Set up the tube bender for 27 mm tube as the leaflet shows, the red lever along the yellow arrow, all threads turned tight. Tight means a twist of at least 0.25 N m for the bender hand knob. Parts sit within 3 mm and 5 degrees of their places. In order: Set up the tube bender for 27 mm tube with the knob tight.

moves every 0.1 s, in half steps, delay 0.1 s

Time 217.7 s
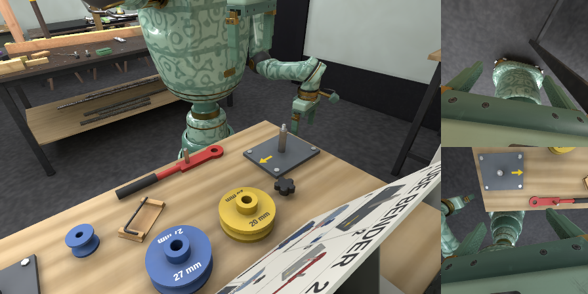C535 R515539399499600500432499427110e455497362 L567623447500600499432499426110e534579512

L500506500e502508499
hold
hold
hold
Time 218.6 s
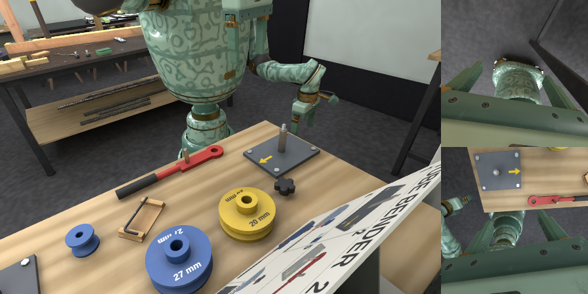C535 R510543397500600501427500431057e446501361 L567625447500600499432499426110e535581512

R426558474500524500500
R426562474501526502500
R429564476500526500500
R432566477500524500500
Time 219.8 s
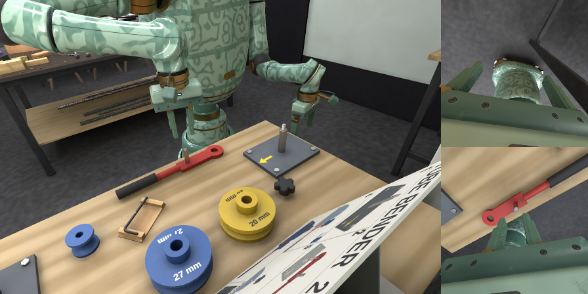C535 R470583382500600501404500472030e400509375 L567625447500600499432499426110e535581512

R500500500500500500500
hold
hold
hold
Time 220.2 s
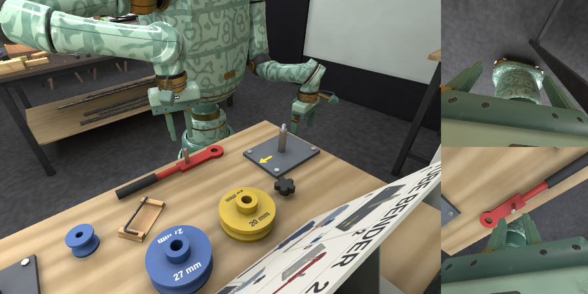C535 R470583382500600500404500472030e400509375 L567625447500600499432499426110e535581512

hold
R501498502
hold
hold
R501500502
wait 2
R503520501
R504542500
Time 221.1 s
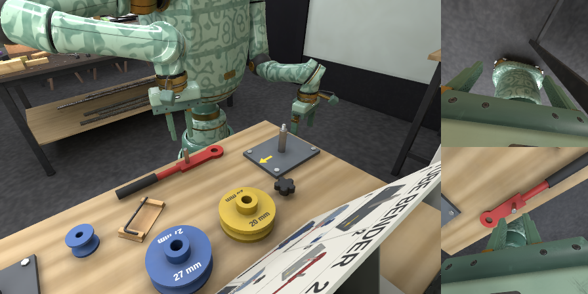C535 R470585382500600500404500472030e401510374 L567625447500600499432499426110e535581512

R504556498
R502560499
R500554500
R501542502
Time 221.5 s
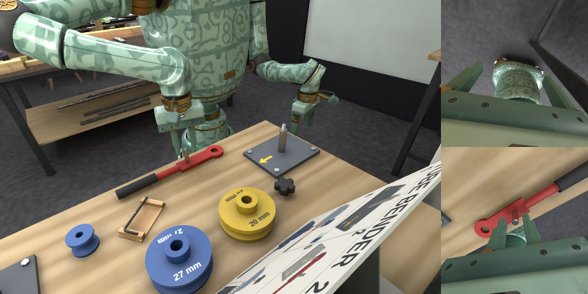C535 R471597382500600501404500472030e404513373 L567625447500600499432499426110e535581512

R501522502
R500506500
hold
hold
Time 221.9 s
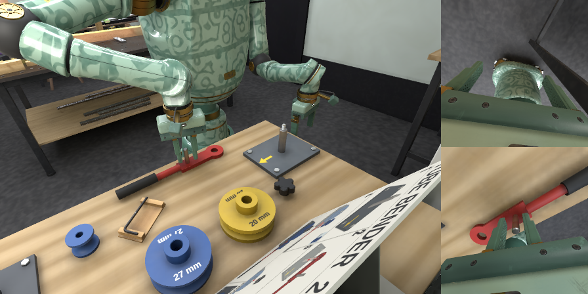C535 R471601382500600500404500472030e406516372 L567625447500600499432499426110e535581512

R500498500500500500470
hold
hold
hold
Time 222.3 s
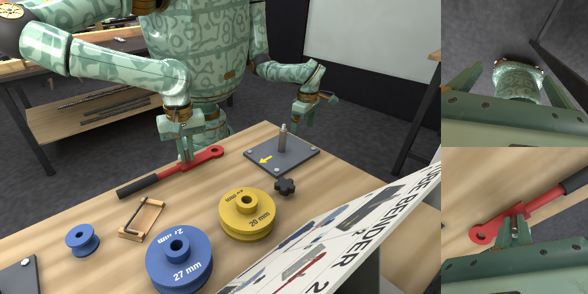C535 R471601382499600500404499472012e406516372 L567625447500600499432499426110e535581512

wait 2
R501476502
R501450502
R500418500
R503394501
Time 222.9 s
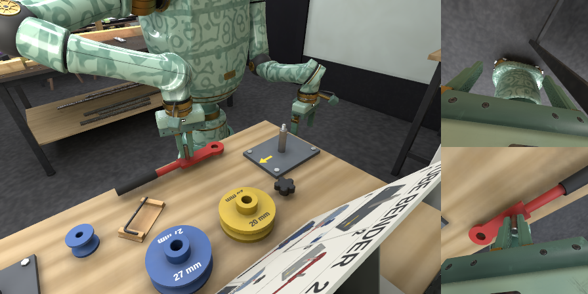C535 R471596382500600500404500472012e405514373 L567625447500600499432500426110e535581512

R519392499
R543408495
R575444492
R600476491e601518451
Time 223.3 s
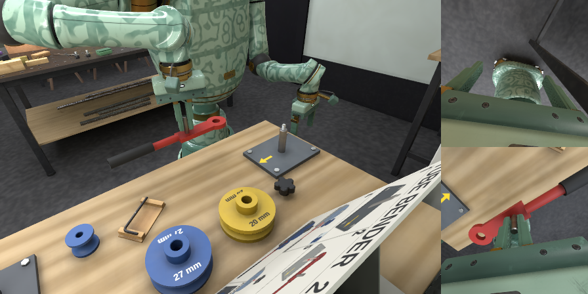C535 R477573381499600501404500472012e409511370 L567625447500600499432500426110e535581512

R610494489e610520456
R610498489e610518467
R606500490e610514478
R602500490
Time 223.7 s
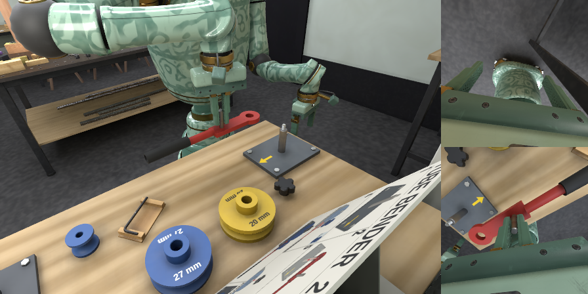C535 R501573379499600501404499472012e434515362 L567625447500600499432500426110e535581512

R586500492499498498500
R561498496
R530496498
hold
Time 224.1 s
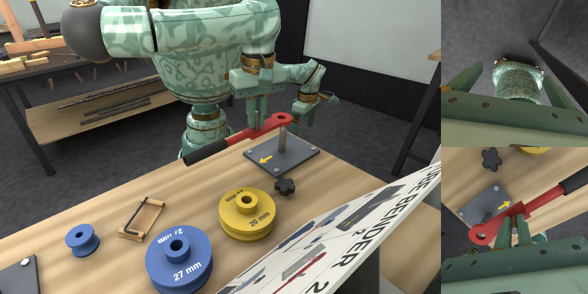C535 R517575378499600501404499472012e448516362 L567625447500600499432500426110e535581512

hold
hold
hold
R501498502
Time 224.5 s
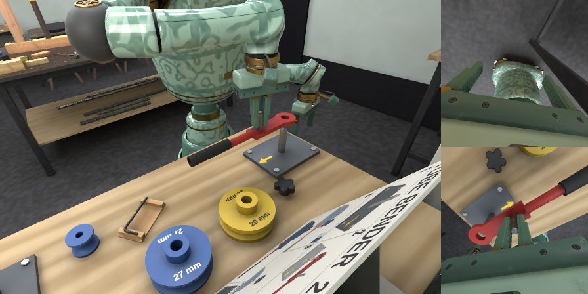C535 R518575378499600500404499472012e447516362 L567625447500600499432499426110e535581512

R498504501
R498506501
R498506501500502500500
R499506503
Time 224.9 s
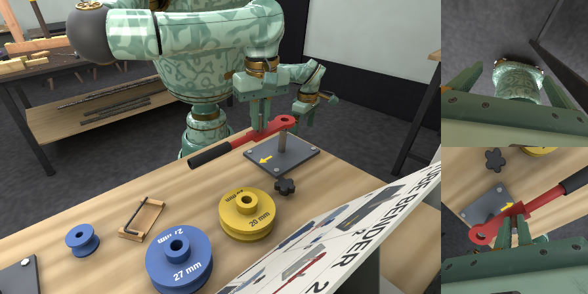C535 R517577377499600500404499472012e447517362 L567625447500600499432499426110e535581512

R499506503
R498504501
R498504501
R498506501
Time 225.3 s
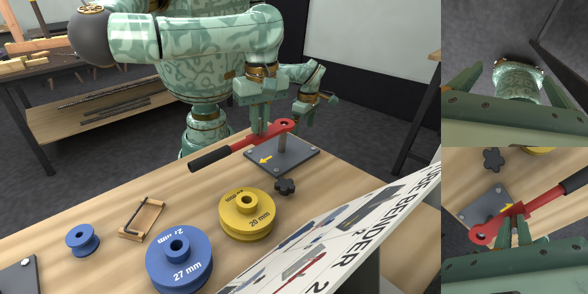C535 R517579377499600500404499472012e447518362 L567625447500600499432499426110e535581512

R501506502
R501504502
R499504503
R499506503
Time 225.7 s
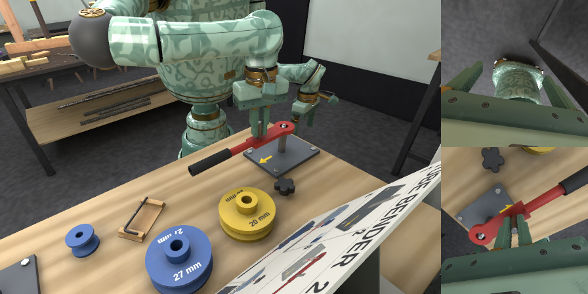C535 R517581377500600501404500472012e447519362 L567625447500600499432499426110e535581512

R501506502
hold
hold
hold
hold
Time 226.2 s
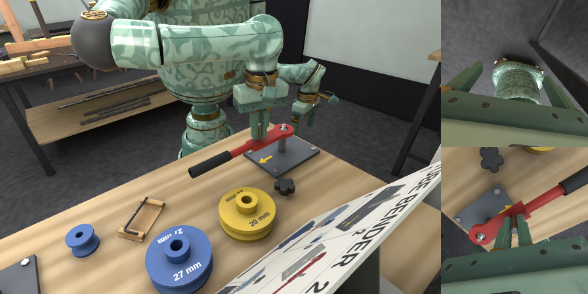C535 R517583378499600500404499472012e448520362 L567625447500600499432500426110e535581512

R501510502
R501528502
R501540502
R501540502
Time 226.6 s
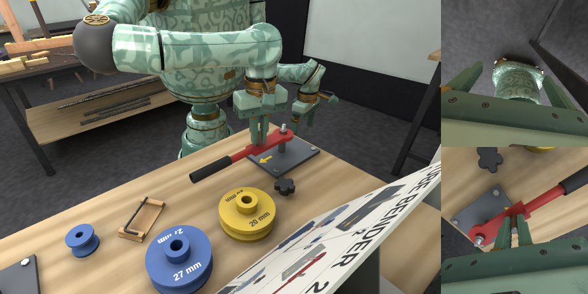C535 R517589377499600500404499472012e448523363 L567625447500600499432500426110e535581512

R501536502
R501530502500500500500
R501522502
R501512502
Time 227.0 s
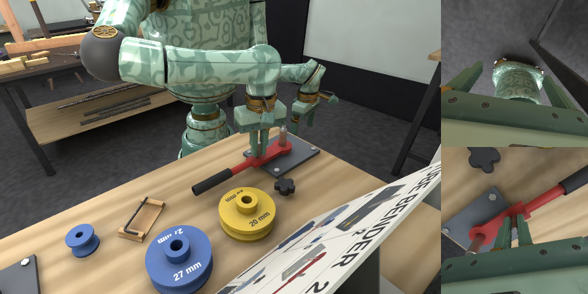C535 R517597377498600500404499472012e449527364 L567625447500600499432500426110e535581512

R501504502
hold
hold
R501494502500500500500
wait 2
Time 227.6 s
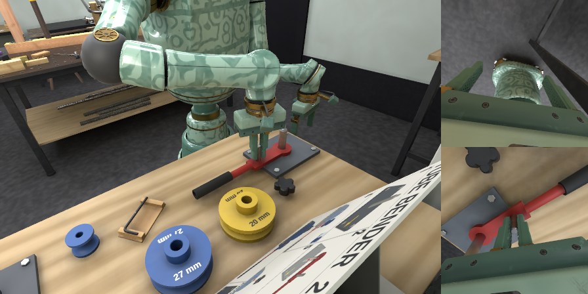C535 R517598377499600500404499472012e448527364 L567625447500600499432500426110e535581512

hold
R501500502500500500540
R501500502500500500540
R501498502500500500540
R498498501500500500514
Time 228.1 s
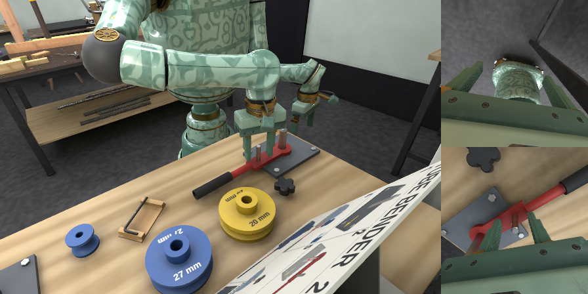C535 R518598378499600500404499472057e449527364 L567625447500600499432499426110e535581512

R497500499
hold
R498498501
R499484503501500502500
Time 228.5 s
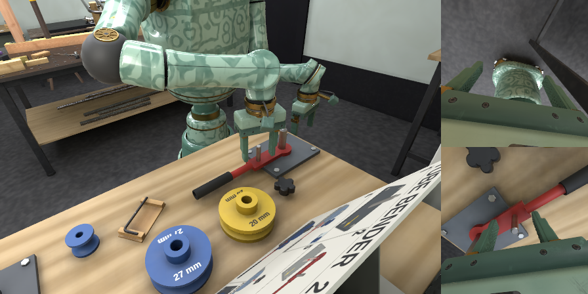C535 R517598377499600500404499472062e448527364 L567625447500600499432499426110e535581512

R501464502
R501436502
R498416501
R487420484500506500500
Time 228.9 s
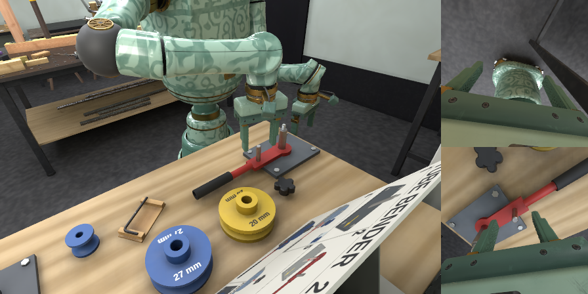C535 R517588378499600500404499472062e448523363 L567625447500600499432499426110e535581512

R475438461500512500500
R459462439500518500500
R450480423499522498500
R446490418499524498500
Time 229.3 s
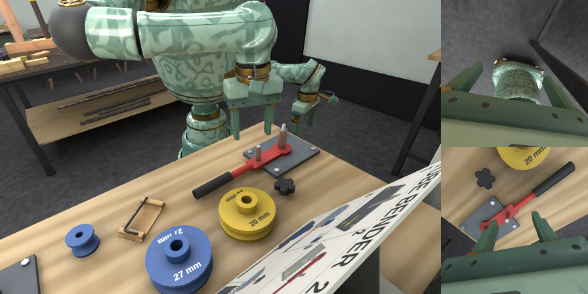C535 R511576367500600500402500483062e441516362 L567625447500600499432499426110e535581512

R446496418500526500500
R445498417501526502500
R445498417500524500500
R445502415498524501500
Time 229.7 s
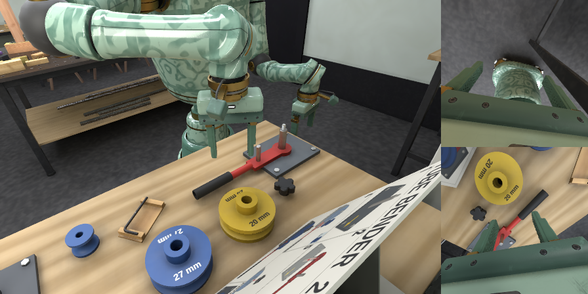C535 R498575346500600501400500504062e428513363 L567625447500600499432499426110e535581512

R445506417498524501500
R446510418498526501500
R446512418498526501500
R447514420500524500500
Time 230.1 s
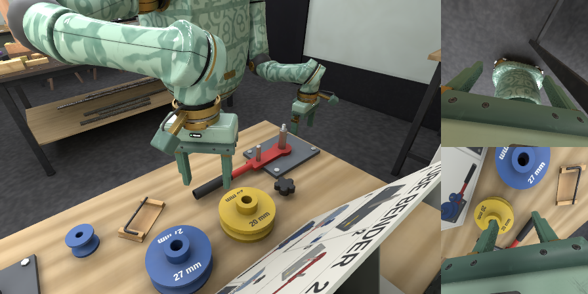C535 R486577327500600501403500524062e424513364 L567625447500600499432499426110e535581512

R450514421500524500500
R460512435498518501500
R470508454498514501500
R483504475
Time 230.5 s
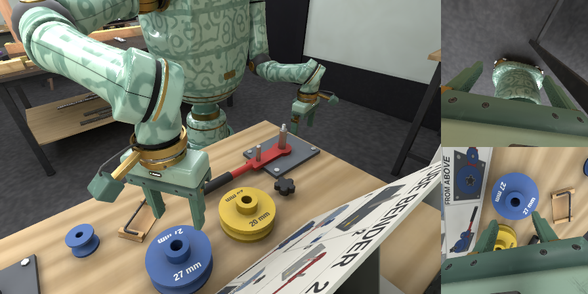C535 R477580313500600501407500538062e426514364 L567625447500600499432499426110e535581512

R494502492498502501500
hold
hold
R501518502
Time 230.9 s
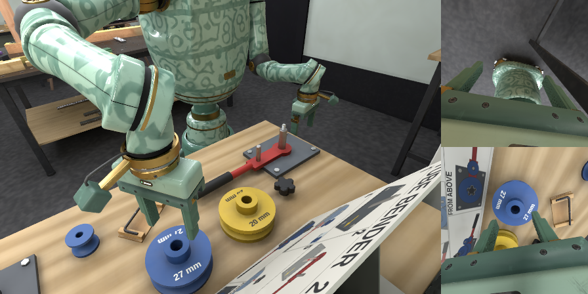C535 R476581312500600501408500539062e427514363 L567625447500600499432499426110e535581512

R500538500
R500550500
R501554502
R498550501
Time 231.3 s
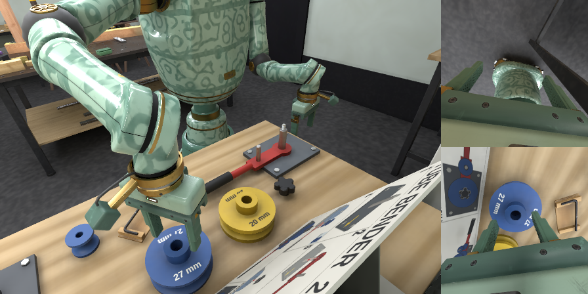C535 R476591312500600500408500539062e429518364 L567625447500600499432499426110e535581512

R498538501
R501520502
hold
hold
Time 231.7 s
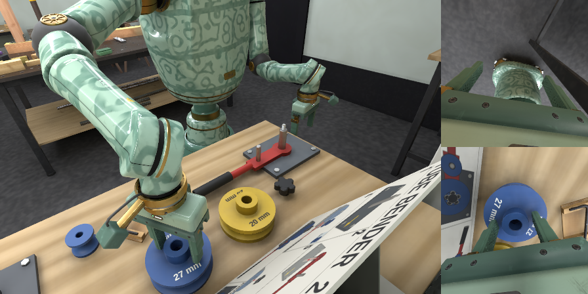C535 R476597312500600500408500538062e430521364 L567625447500600499432499426110e535581512

hold
hold
hold
R497498499
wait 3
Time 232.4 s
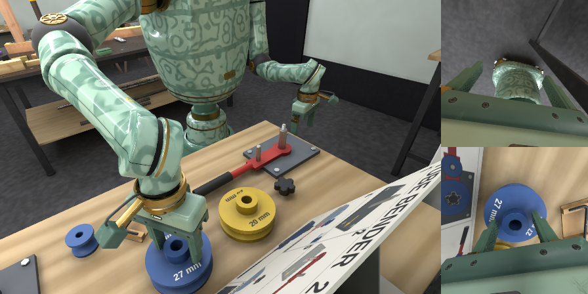C535 R475596312500600500408500538062e430521364 L567625447500600499432499426110e535581512

R498500501500500500460
R498500501500500500460
R500498500500500500460
R501498502500500500490
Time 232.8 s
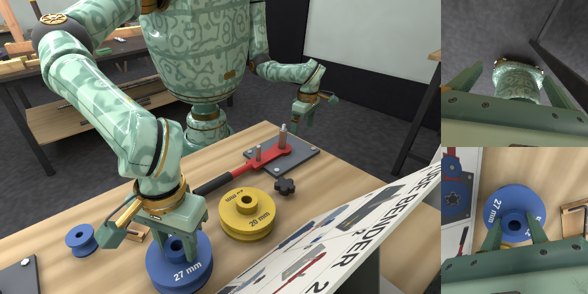C535 R475596312500600500408500539043e430521364 L567625447500600499432500426110e535581512

R501498502500500500490
R501498502500500500490
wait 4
R501478502
R501454502
R499422498
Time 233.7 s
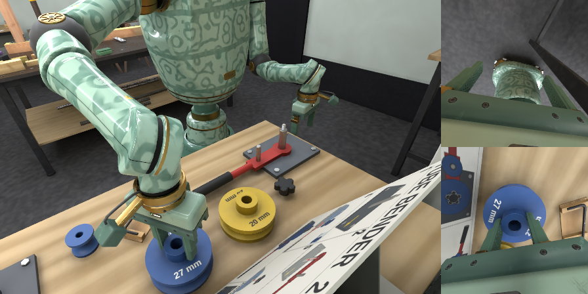C535 R475594312499600501408499539043e430520364 L567625447500600499432500426110e535581512

R501396502
R509388511
R520400526
R537430547
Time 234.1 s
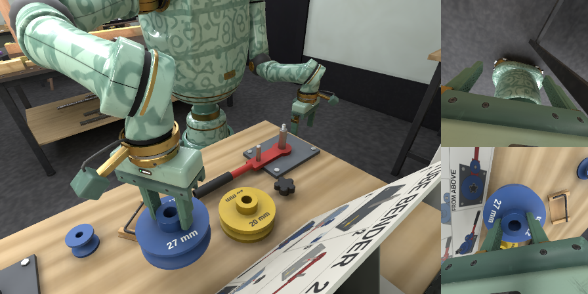C535 R477574313499600501408499539043e426512363 L567625447500600499432500426110e535581512

R555460568
R562482580
R565492583
R563496582
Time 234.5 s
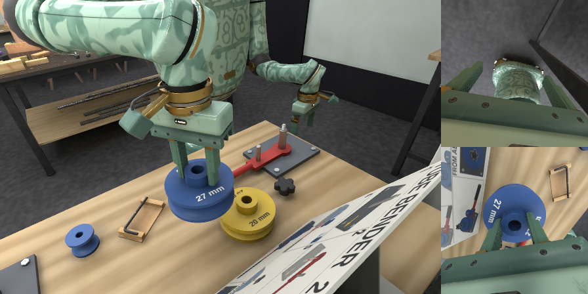C535 R488568328499600500408499539043e425509363 L567625447500600499432500426110e535581512

R563496582
R563496582
R566496585
R565496581
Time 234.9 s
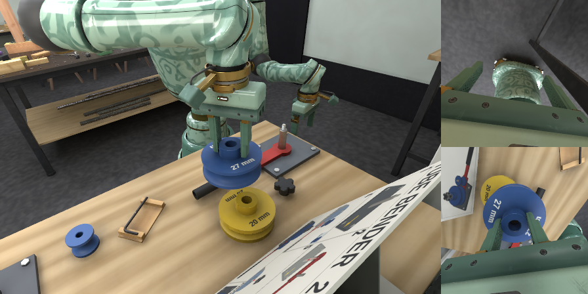C535 R502569346499600500408499539043e431511362 L567625447500600499432500426110e535581512

R563496582
R563496584
R562496580
R565496581
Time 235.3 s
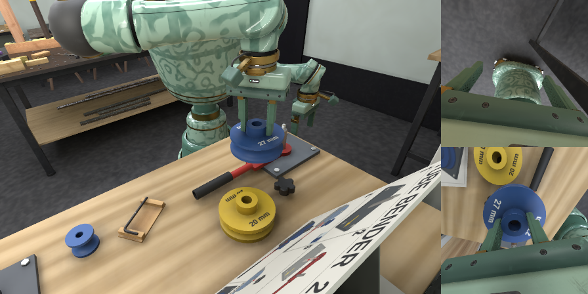C535 R518569366499600500408499539043e446514361 L567625447500600499432500426110e535581512

R563496582e577516507
R559496579500500500500
R558498577
R548496562
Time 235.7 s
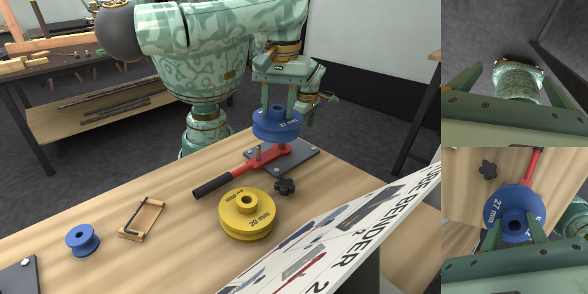C535 R530570382499600500408499539043e458517363 L567625447500600499432500426110e535581512

R531494543
R516492522
hold
R498494501
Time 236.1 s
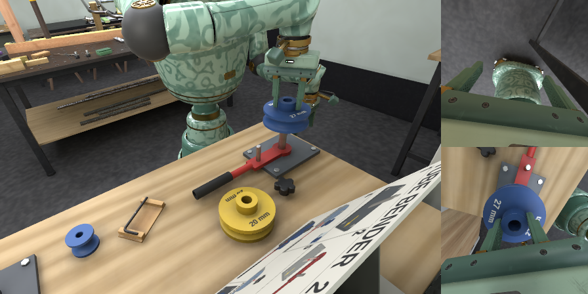C535 R536570390499600500408499539043e468518365 L567625447500600499432499426110e535581512

hold
hold
hold
R498496501
R498500501
